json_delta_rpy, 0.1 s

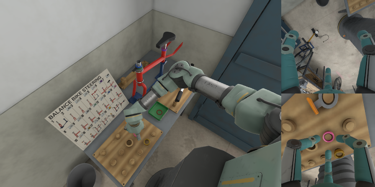R 457 -165 61, 0 0 -100, -90 -44 0, 45, tips 0 -30 146, 26 16 147, -26 16 147. L 408 350 593, 0 0 -100, 0 -100 0, 142, tips 0 82 147, 71 -41 147, -71 -41 147. Base. Camera 246 47 897, 34 -45 -82, -82 -57 -3

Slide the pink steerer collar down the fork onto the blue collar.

{"right": {"position": {"x": 0.3, "y": -0.3, "z": -3.2}}}
